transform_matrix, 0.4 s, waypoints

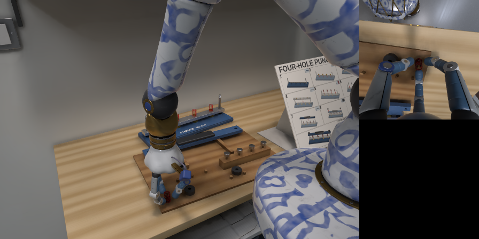R 344 273 32, 0 1 -100, 42 91 1, 26, tips 0 -21 147, 18 11 146, -18 10 147. Base. Camera -121 462 488, 80 -40 -44, -46 -89 -4
matrix: -0.907 0.422 0.004 0.344 0.422 0.907 0.005 0.273 -0.001 0.006 -1.000 0.032; gripper: 0.026; thumb: 0.000 -0.021 0.147; index: 0.018 0.011 0.146; middle: -0.018 0.010 0.147
base: 0.000 0.000 0.000

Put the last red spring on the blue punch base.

matrix: -0.907 0.422 0.004 0.345 0.422 0.907 0.006 0.273 -0.001 0.007 -1.000 0.033; gripper: 0.012; thumb: 0.000 -0.013 0.147; index: 0.013 0.007 0.146; middle: -0.011 0.006 0.147
